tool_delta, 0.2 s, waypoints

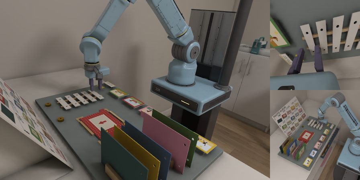R -167 348 768, 1 100 0, -76 1 -65, 30. Base. Camera 410, 3 41 91, 100 -6 0

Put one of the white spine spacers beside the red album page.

R501500516500500500500
